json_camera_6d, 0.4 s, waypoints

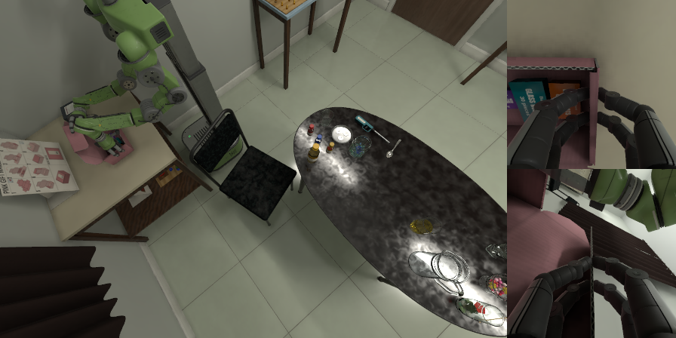R -971 -203 1165, 33 80 -51, 25 -59 -76, 0, tips 18 -5 145, 18 7 146, -18 6 145, -18 -6 146. L -794 -109 1251, 7 38 92, 61 71 -34, 3, tips 19 11 146, 18 -7 146, -18 -7 145, -18 12 144. Base. Camera 1092, -13 -34 -93
{"right": {"position": [-0.971, -0.203, 1.165], "rotation": [0.911, -0.120, 0.395, 0.253, -0.595, -0.763], "gripper": 0.000, "thumb": [0.018, -0.005, 0.145], "index": [0.018, 0.007, 0.146], "middle": [-0.018, 0.006, 0.145], "ring": [-0.018, -0.006, 0.146]}, "left": {"position": [-0.794, -0.109, 1.251], "rotation": [0.788, -0.588, 0.183, 0.612, 0.712, -0.344], "gripper": 0.003, "thumb": [0.019, 0.011, 0.146], "index": [0.018, -0.007, 0.146], "middle": [-0.018, -0.007, 0.145], "ring": [-0.018, 0.012, 0.144]}, "base": [0.000, 0.000, 0.000]}

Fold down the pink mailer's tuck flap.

{"right": {"position": [-0.968, -0.215, 1.150], "rotation": [0.949, -0.307, 0.074, -0.055, -0.391, -0.919], "gripper": 0.000, "thumb": [0.018, 0.021, 0.127], "index": [0.018, -0.034, 0.115], "middle": [-0.018, -0.032, 0.116], "ring": [-0.018, 0.034, 0.115]}, "left": {"position": [-0.794, -0.108, 1.251], "rotation": [0.787, -0.589, 0.185, 0.613, 0.711, -0.345], "gripper": 0.000, "thumb": [0.019, -0.020, 0.127], "index": [0.018, 0.031, 0.117], "middle": [-0.018, 0.030, 0.117], "ring": [-0.018, -0.024, 0.122]}, "base": [0.000, 0.000, 0.000]}
